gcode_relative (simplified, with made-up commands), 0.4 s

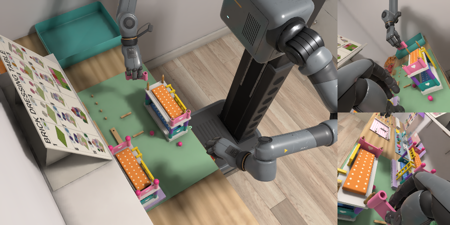R 489 -139 224, 0 0 -100, 32 95 0, 0, tips 17 38 123, 24 57 124, 6 53 125, -13 42 57. L 395 309 247, 12 -32 -94, -36 87 -34, 22, tips 17 -28 124, 25 -67 124, 6 -66 124, -13 -40 66. Base. Camera 860 647 1415, -29 -41 -86, -87 49 6

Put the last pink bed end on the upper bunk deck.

T1 G91 G1 X-45.1 Y24.3 Z22.8 A0.0 B0.0 C15.6 S0.0
